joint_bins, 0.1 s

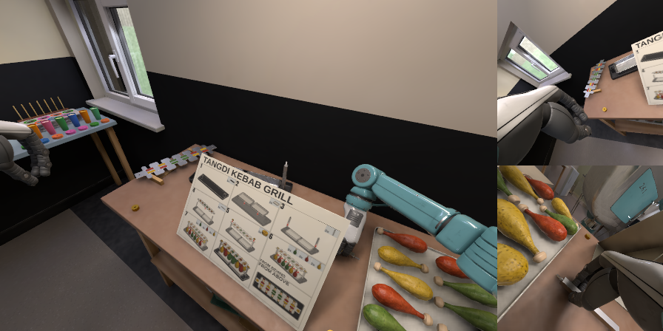R joints 60 42 -57 62 95 -103 -121, 451 -322 15, 0 0 -100, -72 69 0, 10, tips 15 33 124, 21 58 126, 4 58 126. L joints 65 60 -20 111 65 -102 29, 491 370 323, 0 0 -100, -100 0 0, 10, tips 15 -35 125, 21 -59 125, 4 -59 125. Torso joints 313. Base. Head -6 36. Camera 153 -9 563, 80 -8 -59, -10 -99 0

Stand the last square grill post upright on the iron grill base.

128 128 128 128 128 128 128 0 129 135 127 128 129 127 128 125 128 128 128 128 128 128 128 128 26 128 128 128 128 128 128 128 128 128 128 128 128 128 128 128
